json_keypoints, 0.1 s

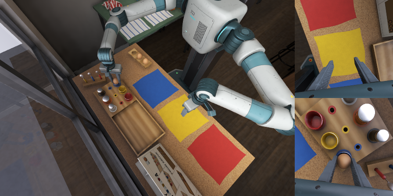R 691 -87 67, 0 0 -100, 80 -60 0, 43. L 436 379 166, 0 -1 -100, 100 1 0, 66. Base. Camera 767 482 892, -22 -37 -91, -86 52 -1
{"right": {"points": [691.5, -86.5, 187.1, 666.4, -67.7, 67.1, 716.4, -105.4, 67.1]}, "left": {"points": [436.0, 380.5, 285.6, 479.2, 379.8, 165.6, 392.8, 379.2, 165.6]}, "base": [0.0, 0.0, 0.000]}

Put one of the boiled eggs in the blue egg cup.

{"right": {"points": [691.1, -87.4, 186.2, 660.7, -64.5, 66.3, 721.2, -110.1, 66.2]}, "left": {"points": [435.9, 380.3, 285.6, 479.2, 379.7, 165.7, 392.8, 379.1, 165.6]}, "base": [0.1, 0.0, 0.000]}
